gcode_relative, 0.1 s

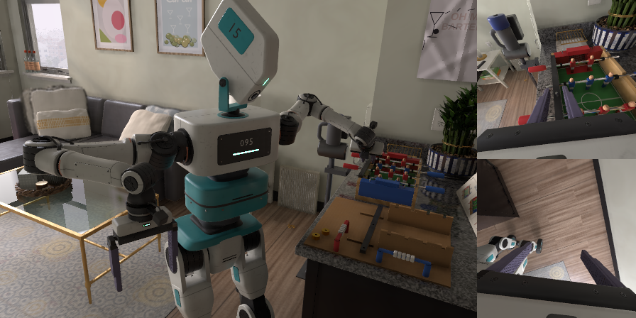R 287 -389 78, 0 0 -100, 0 -100 0, 128. L 77 734 112, -37 70 -62, 88 47 1, 32. Base. Camera 1029 -631 655, -78 53 -34, 56 83 2

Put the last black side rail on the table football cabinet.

T2 G91 G1 X0.7 Y-10.0 Z17.0
